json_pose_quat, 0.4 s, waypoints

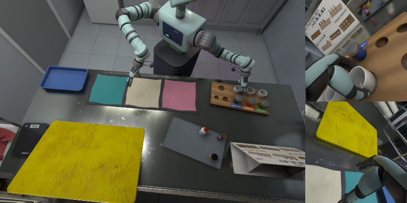R 557 62 194, 0 0 -100, 100 0 0, 81, tips 13 -10 103, 18 89 104, 3 90 105. L 16 604 52, 0 0 -100, -63 -78 0, 47, tips 13 -7 104, 18 -67 105, 4 -67 105. Base. Camera 906 530 1055, -33 -29 -90, -68 73 1
{"right": {"position": [0.557, 0.062, 0.194], "rotation": [0.000, -0.707, -0.707, 0.001], "gripper": 0.081, "thumb": [0.013, -0.010, 0.103], "index": [0.018, 0.089, 0.104], "middle": [0.003, 0.090, 0.105]}, "left": {"position": [0.016, 0.604, 0.052], "rotation": [0.001, -0.943, 0.333, 0.002], "gripper": 0.047, "thumb": [0.013, -0.007, 0.104], "index": [0.018, -0.067, 0.105], "middle": [0.004, -0.067, 0.105]}, "base": [0.000, 0.000, 0.000]}

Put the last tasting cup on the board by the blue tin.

{"right": {"position": [0.557, 0.063, 0.194]}, "left": {"rotation": [0.002, -0.943, 0.333, -0.004], "gripper": 0.053, "thumb": [0.013, -0.004, 0.104], "index": [0.018, -0.070, 0.105], "middle": [0.003, -0.070, 0.106]}}
